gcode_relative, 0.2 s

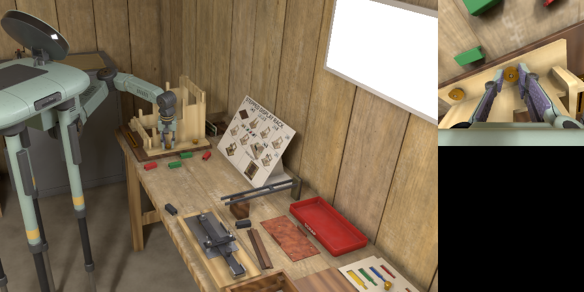R 553 -305 56, 12 6 -99, -45 89 0, 27. Base. Camera -982 -1281 1051, 80 37 -48, 44 -90 4

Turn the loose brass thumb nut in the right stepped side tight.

G91 G1 X0.0 Y0.0 Z0.0 A2.2 B1.8 C-21.2 S18.6
